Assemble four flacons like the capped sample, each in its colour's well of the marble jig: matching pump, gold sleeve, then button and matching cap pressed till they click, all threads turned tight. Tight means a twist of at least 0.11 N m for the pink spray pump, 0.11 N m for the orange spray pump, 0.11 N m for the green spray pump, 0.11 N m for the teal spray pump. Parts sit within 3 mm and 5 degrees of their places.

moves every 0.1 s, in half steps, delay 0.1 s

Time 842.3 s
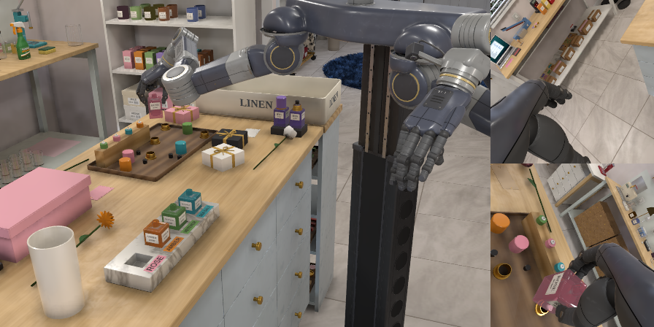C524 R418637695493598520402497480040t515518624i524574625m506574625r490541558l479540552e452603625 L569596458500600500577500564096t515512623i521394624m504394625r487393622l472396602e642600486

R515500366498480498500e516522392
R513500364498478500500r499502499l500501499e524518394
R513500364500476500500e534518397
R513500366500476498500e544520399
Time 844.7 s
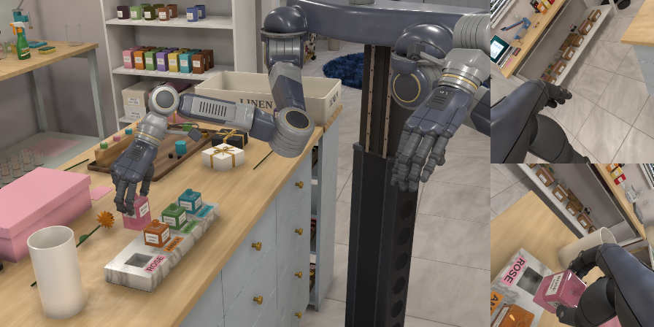C524 R434643518481598507461499408040t514518624i524574625m506574626r490543556l478542551e523613550 L569596457500600500577500564096t515512623i521394624m504394625r487393622l472396602e642600486

R500568478e504528514
R500548500e502522512
R500520508e500510506
R500502506
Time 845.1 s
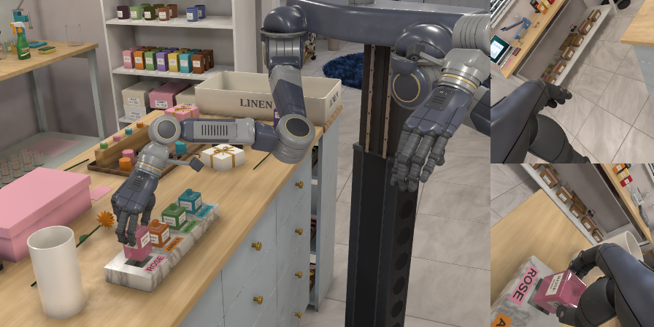C524 R434656512481598506462499408040t514518624i524574625m506574626r490543556l478542551e524618553 L569596457500600500577500564096t515512623i521394624m504394625r487393622l472396602e642600486

hold
hold
hold
hold
R498496506
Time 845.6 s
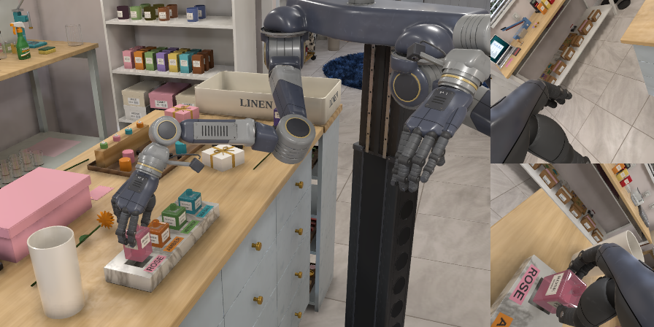C524 R434656512481598506462498408040t514518624i524574625m506574626r490543556l478542551e524618553 L569596457500600500577500564096t515512623i521394624m504394625r487393622l472396602e642600486

hold
hold
R500498504
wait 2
R500504502500500502500
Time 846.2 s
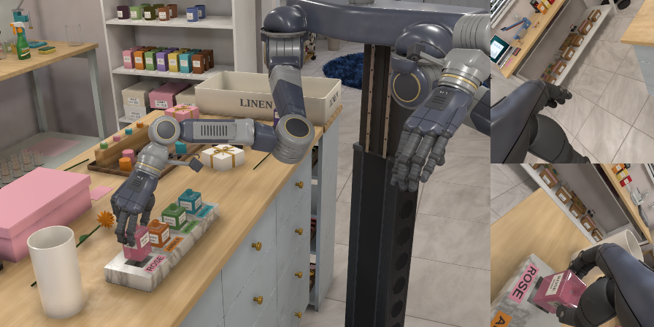C524 R433656513481598506462498408040t514518624i524574625m506574626r490543556l478542551e523618553 L569596457500600500577500564096t515512623i521394624m504394625r487393622l472396602e642600486

R500512500500500504500
R502514500
R502510502
R502508502
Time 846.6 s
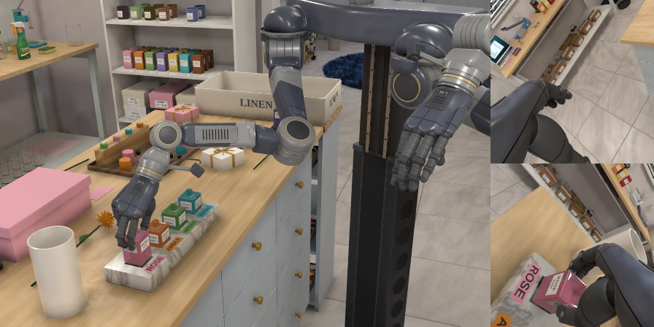C524 R433659512479598506462498408040t514518624i524574625m506574626r490543556l478542551e524620554 L569596457500600500577500564096t515512623i521394624m504394625r487393622l472396602e642600486

R500510504
R500516504
R500520504
R502520504t502522496m500487496
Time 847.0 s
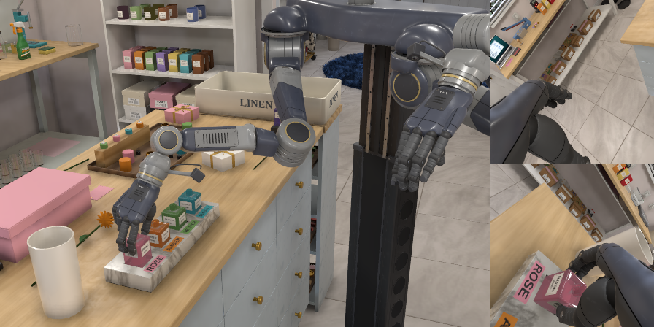C524 R433662512479598506462498408040t514518624i524574625m506574626r490543556l478542551e524621555 L569596457500600500577500564096t515512623i521394624m504394625r487393622l472396602e642600486

R500516504
R500510502
hold
hold
hold
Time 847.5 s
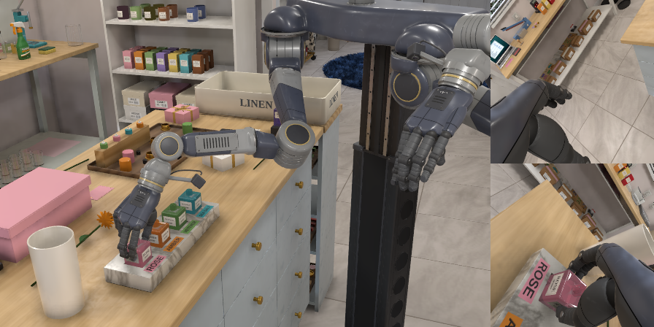C524 R433665512479598506462498408040t514518625i524573625m507573625r490543556l478542551e524623556 L569596457500600500577500564096t515512623i521394624m504394625r487393622l472396602e642600486

Rt501513498i499494499m499493498
R500500504t500501500i500499500m500499500
R500498504t500499500i500501500m500501500
R500490504t500498500i500503500m500503500
R500466504t500497500i500504500m500504500e502482488
R502446504t500494500i500507500m500508500r500499502l500499501e500474482
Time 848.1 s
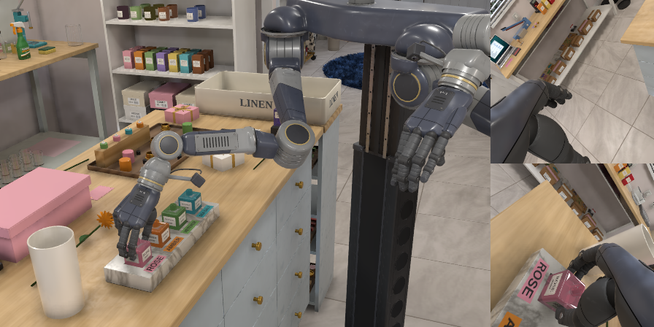C524 R433664513479598506462498408045t514515625i524576625m507576626r490543556l478542551e524623556 L569596457500600500577500564096t515512623i521394624m504394625r487393622l472396602e642600486

R502460502t500495500m500506500r500498504l500499504
Rt500498500r500499503l500499503
R500498502r500499506l501499505
Rt501501500
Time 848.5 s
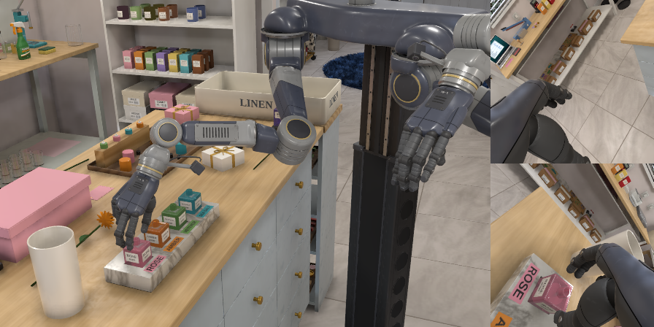C524 R433657512479598506462498408056t514511625i524582625m507582626r490541559l478540554e524619553 L569596457500600500577500564096t515512623i521394624m504394625r487393622l472396602e642600486

Rr500500504l500500503
Rr500500502l500500502
Rr500500502
R502500502l501500501
Rl501500501
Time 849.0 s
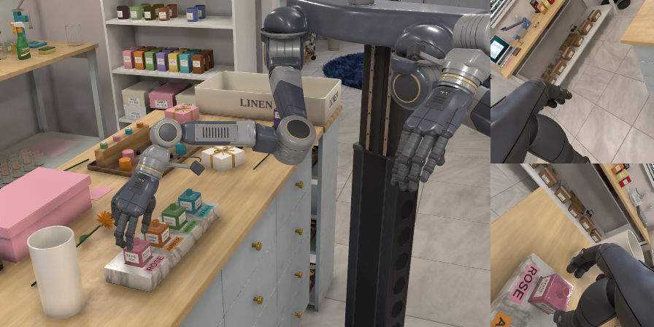C524 R433657512479598506462498408056t515511625i524582625m507582626r490541565l478540558e524619553 L569596457500600500577500564096t515512623i521394624m504394625r487393622l472396602e642600486

Rr500499501
Rl500499501
hold
R500484510t500508500i500495500m500494500
R498460522500502500500t500510500
R493456552498506500500t500504500i500495500
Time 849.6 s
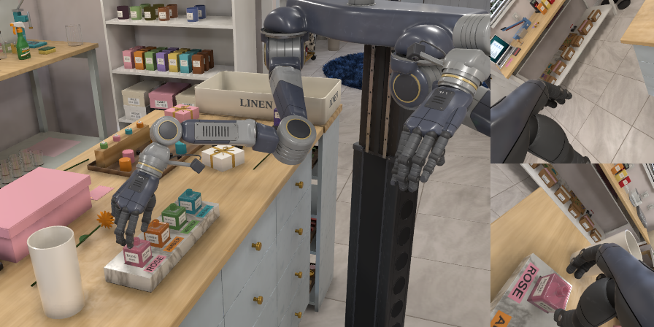C524 R434655513479598506462498408050t515515625i524580626m507580626r490540566l478539560e524619553 L569596457500600500577500564096t515512623i521394624m504394625r487393622l472396602e642600486

R486472594498510498500t500504500i500495500m500494500e492498500
R480488622500514498500i500499500m500498500e486504504
R477496630498516496500t500509498i499496499m500495498r500501498l501500499e478510508
R479500632498518496500t500503499m500497499r500501500l501500500e470512507
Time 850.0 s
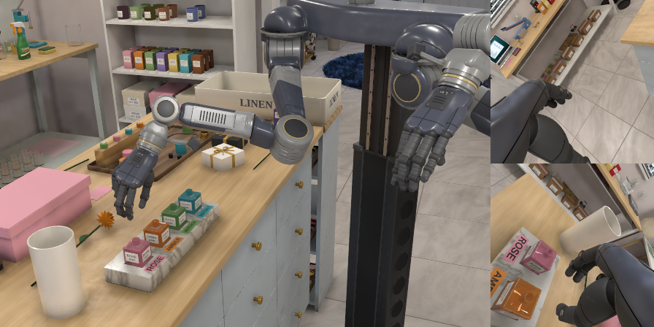C524 R430650534481598507454497411039t515520625i524575626m507574626r490540566l478539560e523619553 L569596457500600500577500564096t515512623i521394624m504394625r487393622l472396602e642600486

R479500632498520496500t500509498i500494499m500494498r500500498l501501498e462510507
R479500630498520496500t500500501i500500501m500500501r500500501l500500501e454506509
R479500630500522496500t500496501i501501501m500502501e446502511
R479500632498524496500e438502515
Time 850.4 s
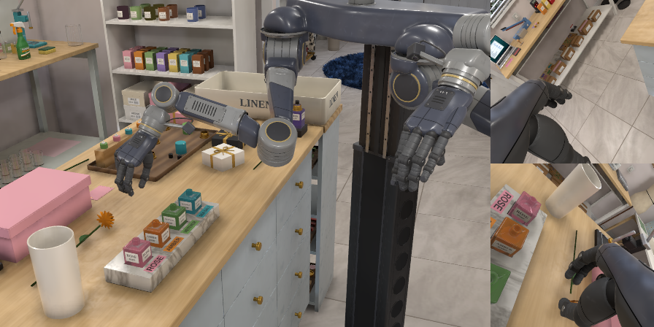C524 R425650563485599508441497420029t515526624i523572625m507570625r490540565l479539559e515621555 L569596457500600500577500564096t515512623i521394624m504394625r487393622l472396602e642600486

R477500632498524496500e430500519
R477500632498524496500e426498525
R479500632498526498500e421496532
R479498632496526498500e419494538
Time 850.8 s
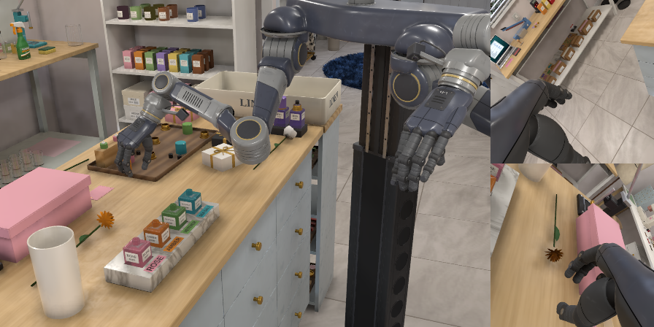C524 R421650592489599508427497432036t515521624i524573626m507572625r490540566l479539560e499621560 L569596457500600500577500564096t515512623i521394624m504394625r487393622l472396602e642600486

R479498630496526496500e415492548
R479500630496526496500e417490556
R479500632496528498500e421488562
R479500632498528498500e427486569
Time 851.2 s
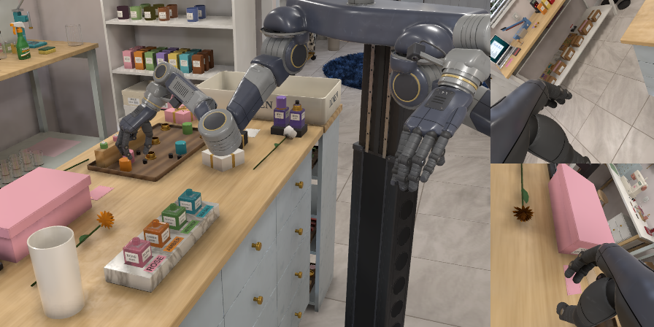C524 R416650620493600507414497448036t515521624i524573626m507572625r490540566l479539560e480619570 L569596457500600500577500564096t515512623i521394624m504394625r487393622l472396602e642600486

R479500632498526498500e430484577
R479498630496526500500e436482585
R481498632496526500500e444482589
R481500632496526500500e452480593
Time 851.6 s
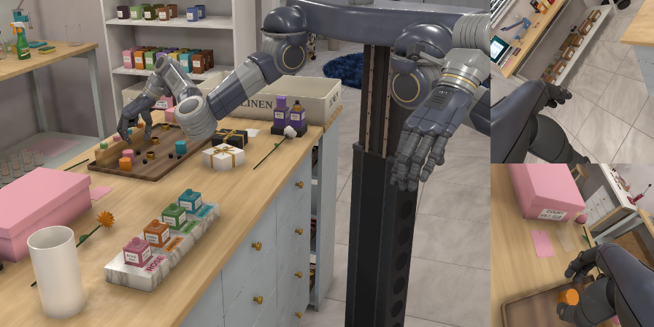C524 R411650649496600505406498467036t515521624i524573626m507572625r490540566l479539560e464615587 L569596457500600500577500564096t515512623i521394624m504394625r487393622l472396602e642600486

R479500632498524500500e460478597
R479498630498522500500e470476601
R481498630496522500500e478474606
R481498630498520500500e486472608
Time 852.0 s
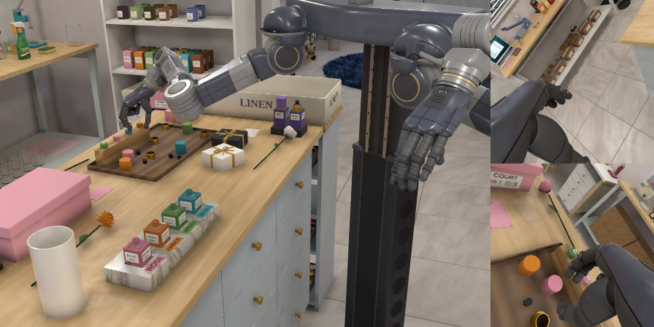C524 R406650678498600502401498484036t515521624i524573626m507572625r490540566l479539560e455610610 L569596458500600500577500564096t515512623i521394624m504394625r487393622l472396602e642600486

R481498630498518500500e498472612
R482502626498518502500e508470614
R482508620498516502500
R484514598500512502500
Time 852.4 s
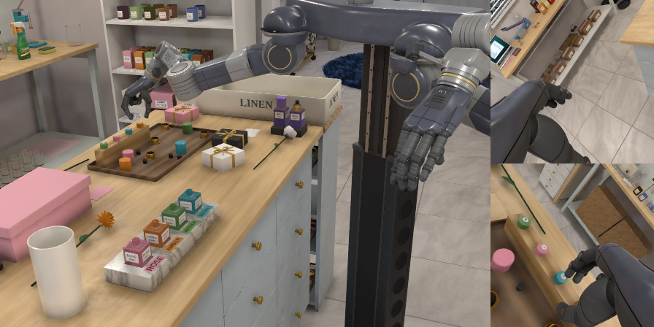C524 R402651706498600500400498498036t515521624i524573626m507572625r490540566l479539560e454603636 L569596458500600500577500564096t515512623i521394624m504394625r487393622l472396602e642600486

R491522568
R493522536502504502500
R496510512
hold
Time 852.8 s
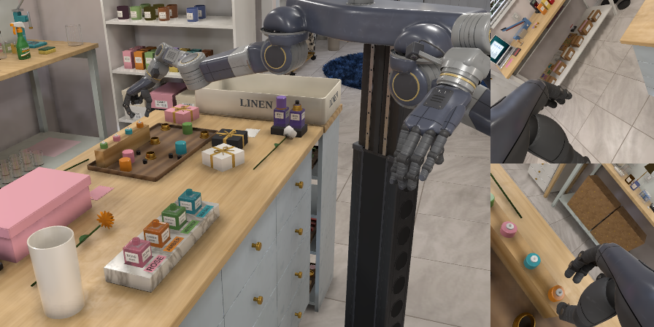C524 R400655719498600500400498503036t515521624i524573626m507572625r490540566l479539560e460601653 L569596458500600500577500564096t515512623i521394624m504394625r487393622l472396602e642600486

hold
hold
hold
hold
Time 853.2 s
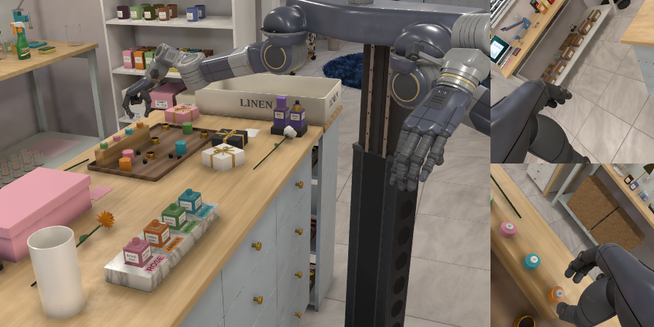C524 R399655719498600501400498503036t515521624i524573626m507572625r490540566l479539560e460601653 L569596458500600500577500564096t515512623i521394624m504394625r487393622l472396602e642600486

R504500498
hold
R504498498
hold
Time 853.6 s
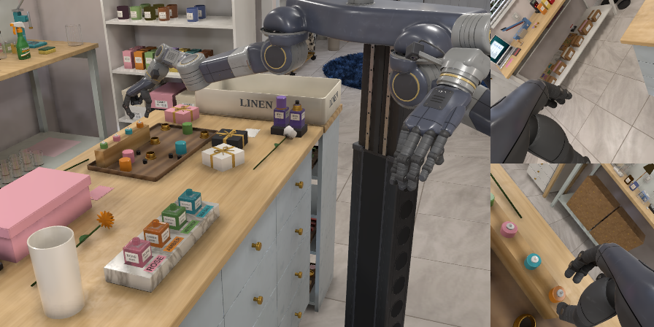C524 R400655719498600500400498503036t515521624i524573626m507572625r490540566l479539560e460601652 L569596458500600500577500564096t515512623i521394624m504394625r487393622l472396602e642600486

hold
R502516502
R502534502
R502538502
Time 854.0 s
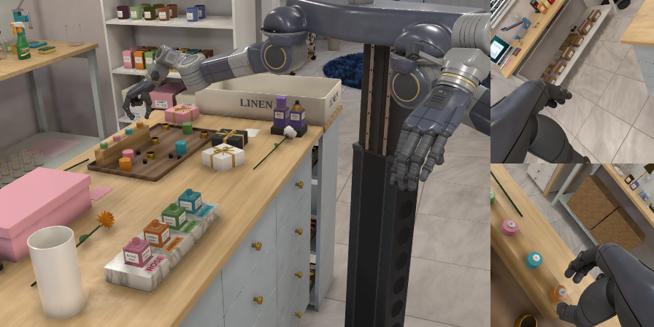C524 R400658719498600500400498503036t515521624i524573626m507572625r490540566l479539560e460602653 L569596458500600500577500564096t515512623i521394624m504394625r487393622l472396602e642600486

R500530500
R502516500
hold
hold
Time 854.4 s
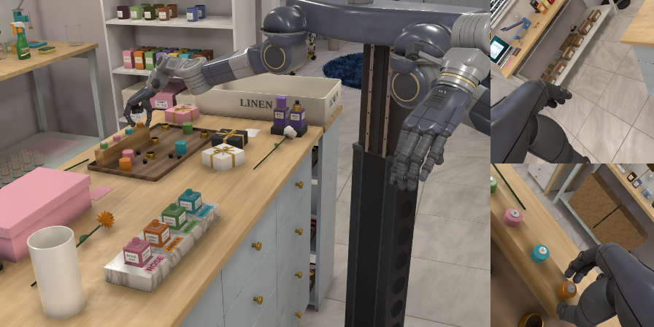C524 R400663719498600500400498503036t515521624i524573626m507572625r490540566l479539560e462605654 L569596458500600500577500564096t515512623i521394624m504394625r487393622l472396602e642600486

R502498500
hold
Rt500505500i500494500m500495500
hold
Rt500505500i500494500m500495500
Rt500504500i500494500m500495500
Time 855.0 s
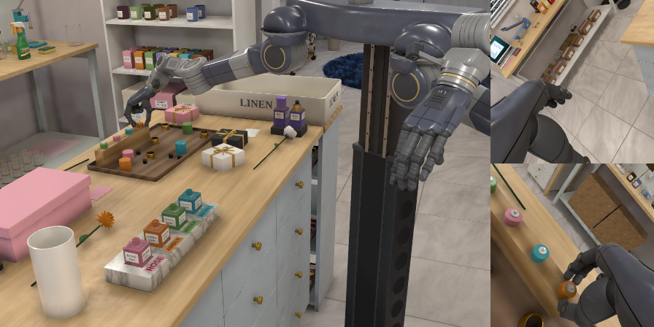C524 R399663719498600500400498503027t515525624i524567626m507568625r490540566l479539560e462605654 L569596458500600500577500564096t515512623i521394624m504394625r487393622l472396602e642600486

Rt500504500i500494500m500495500
Rt500504500i500494500m500495500
Rt499500500i499498500m500495500
Rm500495500
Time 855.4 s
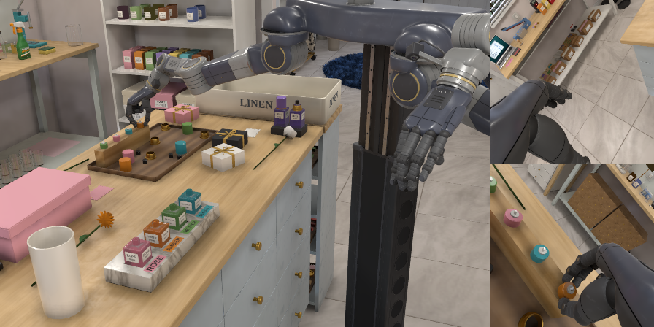C524 R399663719498600500400498503019t515528625i524562626m507563626r490540566l479539560e462605654 L569596458500600500577500564096t515512623i521394624m504394625r487393622l472396602e642600486

Rt501507498i499495498m500498498l500500499
Rt502514496i499492497m499496497r500500497l501500497
Rt502515496
Ri499493498r500500497
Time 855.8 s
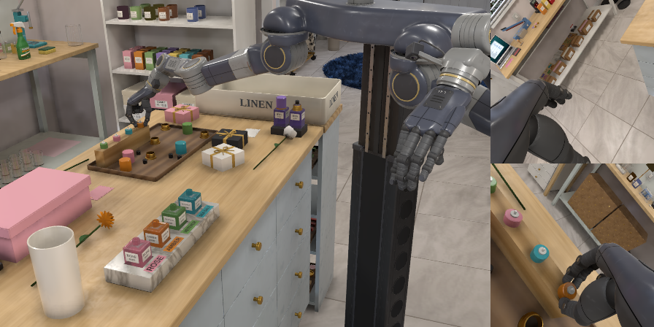C524 R399663719498600500400498503017t515529624i524561625m506562625r490540564l479539558e462605654 L569596458500600500577500564096t515512623i521394624m504394625r487393622l472396602e642600486

R502480500t501512497r500500497l501501497
R502448500t501512497m500495498
R502414500t501513497r500500497
R502390498i498492498r500500497l500500498e480448496
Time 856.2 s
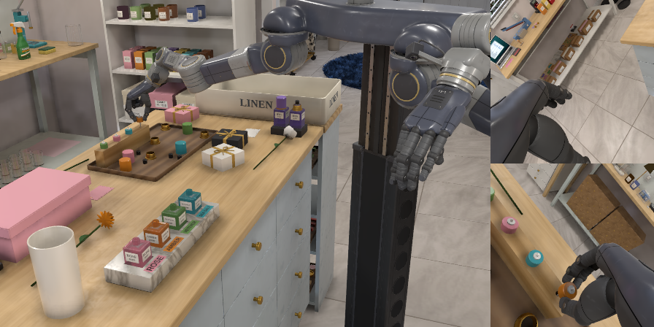C524 R400656719498600501400498503017t515529624i524561625m506562625r490540561l479540555e460603653 L569596458500600500577500564096t515512623i521394624m504394625r487393622l472396602e642600486

R509394474498494500500l500500498
R519422426498486500500t502514496r500501497l500500498
R526454390500480500500t502516495i499491497m500494498l500501498
R528480375500474498500t502517495i499490497m500493498e474516395
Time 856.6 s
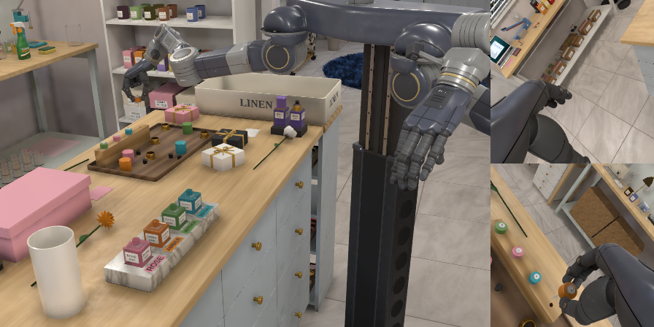C524 R402636708497600500400497497017t514530624i524561626m506562625r490541558l479540553e455595645 L569596458500600500577500564096t515512623i521394624m504394625r487393622l472396602e642600486

R531494371500470498500r500501499e484518402
R531500371498466498500m500493497l500501499e494522406
R530500373498462498500r499501499e502524412
R532502373498460498500e508524414
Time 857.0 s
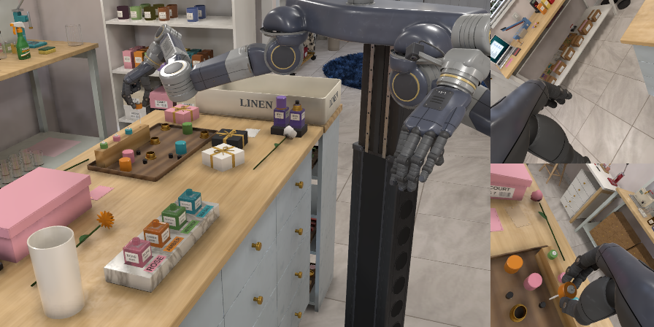C524 R408634680498600500404498474016t514530624i525561626m506562625r490542557l478541551e451600622 L569596457500600500577500564096t515512623i521394624m504394625r487393622l472396602e642600486

R530502373498458500500e514524416
R531502371498456500500e520522418
R531502371500456498500e522506412
R530502373500454498500e520472404
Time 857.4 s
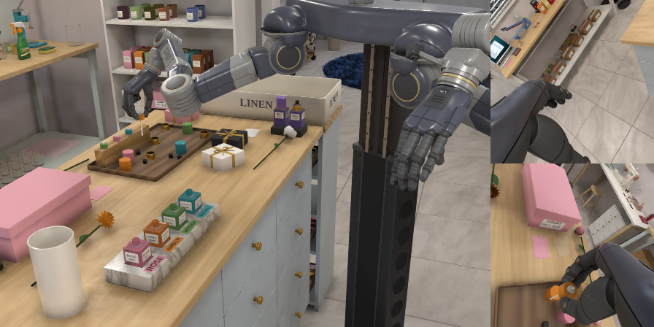C524 R415634652497600499417498445016t514530624i525561626m506562625r490542556l478542551e454605604 L569596458500600500577500564096t515512623i521394624m504394625r487393622l472396602e642600486

R528500373498452498500e522446402
R528500373498452498500e532436399
R530500373500454500500e542426403
R530500373500454500500e550422413
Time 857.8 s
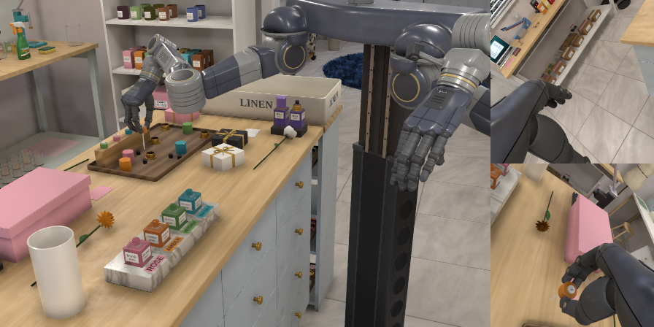C524 R421634623498600499441498419016t514530624i525561626m506562625r490542556l478542551e460595582 L569596457500600500577500564096t515512623i521394624m504394625r487393622l472396602e642600486

R528500375500454498500t504517495r500501499e558416421 Le500496500
R528500375500456498500e563410433
R528498375498456500500e567412445
R528498377498458500500e567434455
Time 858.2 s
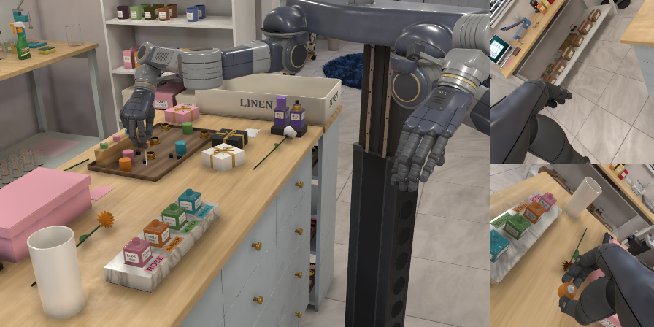C524 R428635594499600498472498404016t515530624i525561626m506562625r490543556l478542551e473577564 L569596457500600500577500564096t515512623i521394624m504394625r487393622l472396602e643600486

R528498377500460500500e567472457
R528498375500462500500e567492459
R528500377500464500500e563500465
R528500377498468500500e555502473
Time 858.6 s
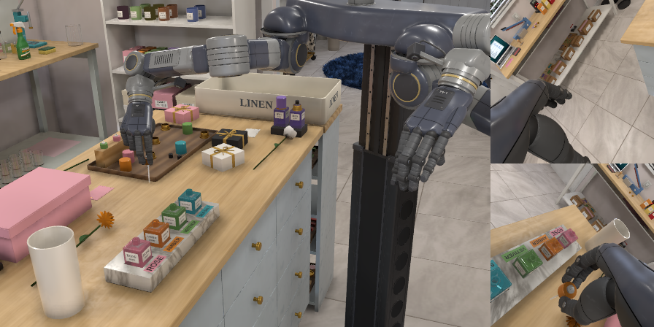C524 R434635566500600499502499400016t516530624i525561626m506561625r490543556l478542551e488568554 L569596457500600500577500564096t515512623i521394624m504394625r487393622l472396602e643599486

R526502378498472500500e550504477
R526506384498476500500e542504483
R522514406498482500500
R515524438498488500500
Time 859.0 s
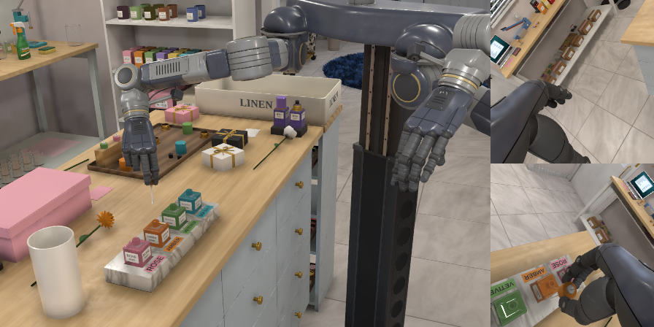C524 R440636539501600498523498403016t516530624i525561626m506561625r490543556l478542551e500568549 L569596457500600500577500564096t515512623i521394624m504394625r487393622l472396602e643600486

R509524468498494500500t502517495i497489496
R502512490
hold
hold
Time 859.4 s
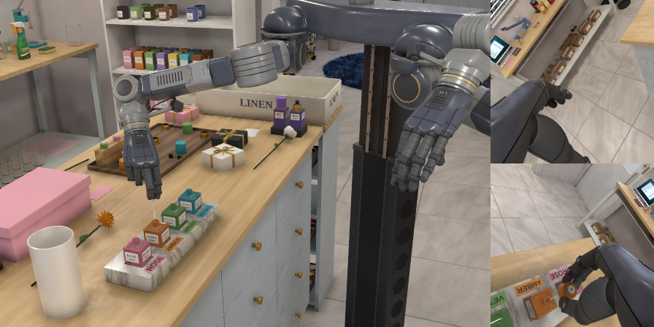C524 R442640532501600498527498404017t515530624i524561626m506561625r490543556l478542551e502571547 L569596457500600500577500564096t515512623i521394624m504394625r487393622l472396602e643599486

hold
hold
hold
R498498506
hold
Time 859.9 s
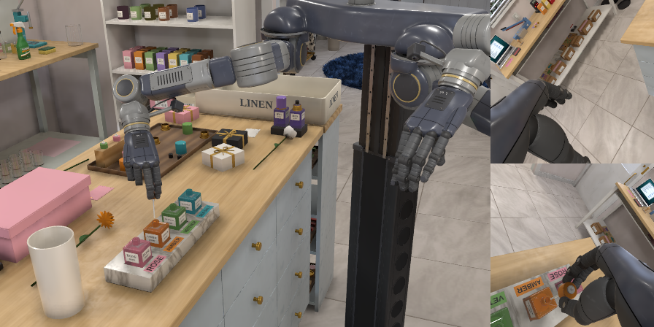C524 R442640532501600498527498404017t515530624i523561626m506561625r490543556l478542551e502571547 L569596457500600500577500564096t515512623i521394624m504394625r487393622l472396602e643600486

R498498506
hold
hold
R500510502502500496500
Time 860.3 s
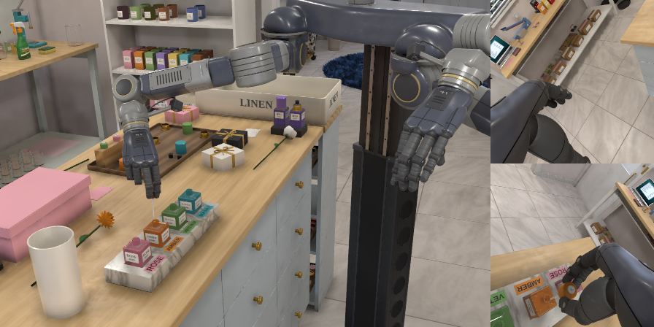C524 R441639533501600498527498404017t515530624i523561626m506561625r490543556l478542551e502571548 L569596457500600500577500564096t515512623i521394624m504394625r487393622l472396602e643600486

R502524500504500492500
R502536500
R500544502e488520502
R500546504t501517495i499490496m500494498
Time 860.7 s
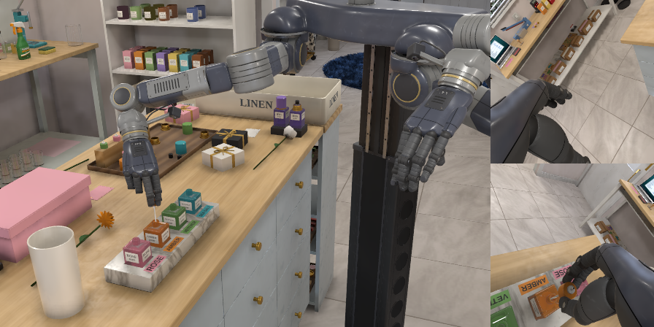C524 R441646532504600500527499404017t515530624i523561626m506561625r490543556l478542551e500575548 L569596457500600500577500564096t515512623i521394624m504394625r487393622l472396602e643600486

R500542504
R502530504
R502518502500500500500
R500508502
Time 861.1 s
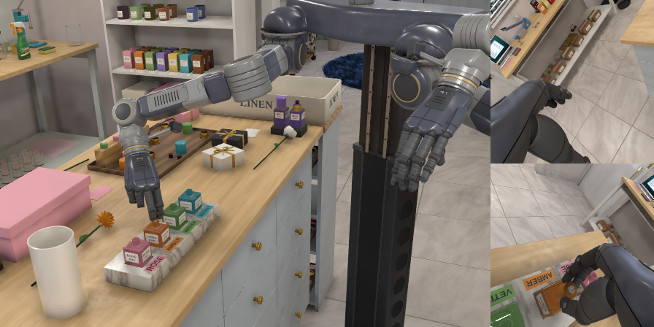C524 R441654533504600500527499404016t514530624i525561625m507562625r490543556l478542551e499579548 L569596457500600500577500564096t515512623i521394624m504394625r487393622l472396602e643600486

hold
hold
hold
R502500504498500506500
R504502504496500512500
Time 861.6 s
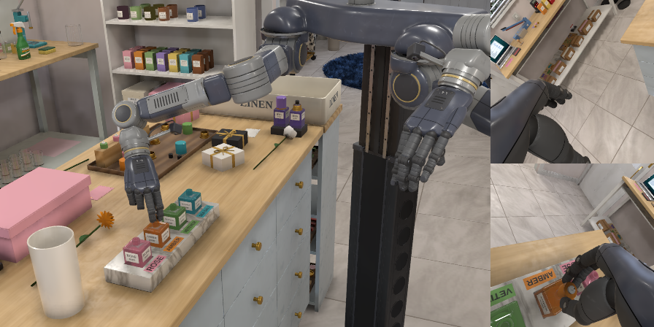C524 R441655532504600500527499404016t514530624i525561625m507562625r490543556l478542551e499580548 L569596457500600500577500564096t515512623i521394624m504394625r487393622l472396602e643600486

R504504504t504517495
R502504504
R500506502
R500508502
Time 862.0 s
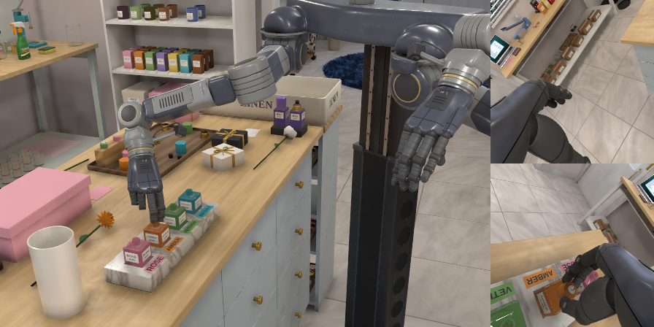C524 R442655533499600498527498404016t515530624i525561625m507562625r490543556l478542551e501580547 L569596457500600500577500564096t515512623i521394624m504394625r487393622l472396602e643600486

R500504504
hold
hold
R500498502500500502500
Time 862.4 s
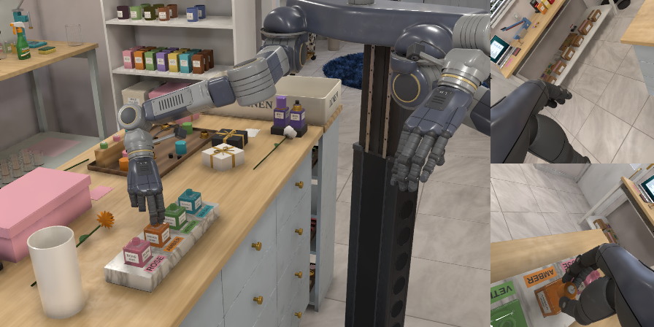C524 R442657533499600498527498404016t515530624i525561625m507562625r490543556l478542551e501581547 L569596457500600500577500564096t515512623i521394624m504394625r487393622l472396602e643600486

hold
Re504516498 Le496500498
R500500504e510542498
Re514552498
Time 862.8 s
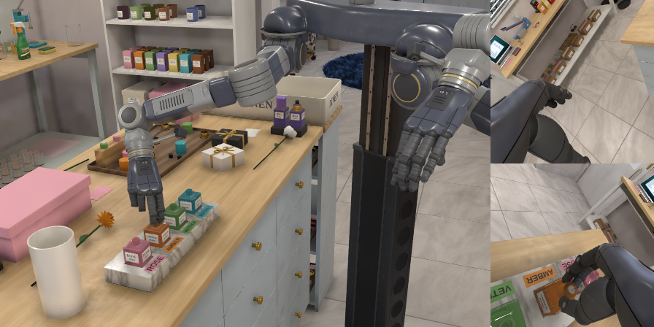C524 R441656532498600498527499404016t515530624i525561625m507562625r490543556l478542551e502582547 L569596457500600500577500564096t515512623i521394624m504394625r487393622l472396602e643600486

Re508552502
hold
Re500514502
hold
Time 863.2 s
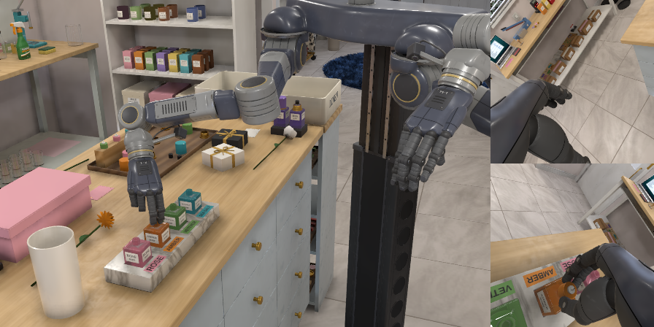C524 R441657533498600498527499404016t515530624i525561625m507562625r490543556l478542551e504592547 L569596457500600500577500564096t515512623i521394624m504394625r487393622l472396602e642600486

hold
R502502504
R502504504500504500500t503519494i497489497m499492497
R500502502500530500500
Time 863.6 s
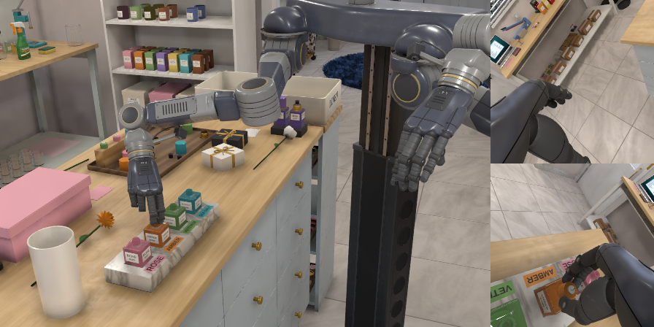C524 R442657533498600498527499404016t515530624i525561625m507562625r490543556l478542551e504593547 L569596457500600500577500564096t515512623i521394624m504394625r487393622l472396602e642600486

R500500502500560500500t503520493
R502500502500582500500e570482485
R502500502500594500500
R502500502500600500500e598476492
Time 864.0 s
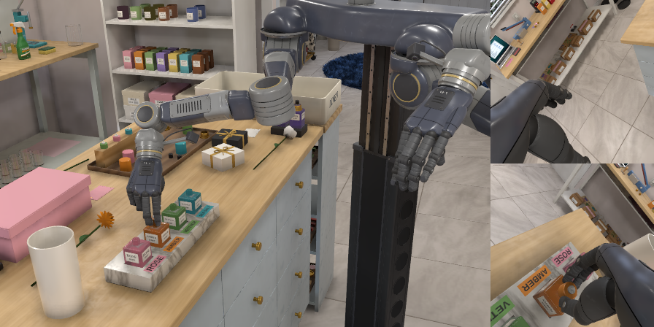C524 R442657532498600499487499401016t515530624i524561626m506562625r490543556l478542551e514591545 L569596457500600500577500564096t515512623i521394624m504394625r487393622l472396602e642600486

R502500502500600500500e594468498
R502500502500588500500
R500502502502576500500e550456505 Le496500498
R500502502502568500500t502519494i498488496m500491496e530446505 Le502496502
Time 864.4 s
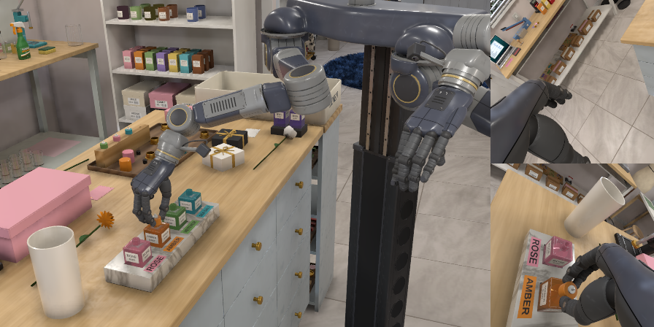C524 R442657532498600500424499435016t515530624i524561626m506562625r490543556l478542551e533585544 L569596457500600500577500564096t515512623i521394624m504394625r487393622l472396602e642600486

R502502502502560500500
R502500502502552500500
R500500500500550500500
R500502500500552500500e530570507
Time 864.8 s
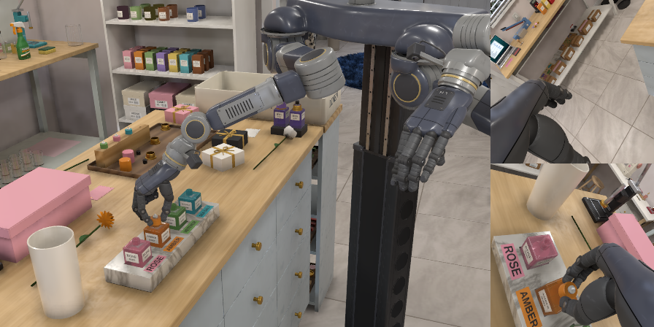C524 R442657532499600501403499476016t515530624i524561626m506562625r490543556l478542551e539577545 L569596457500600500577500564096t515512623i521394624m504394625r487393622l472396602e643599486

R500500502500560500500e522602510
R500500502500568500500e506614516
R500500502500576500500e480594514
R500502502500588500500
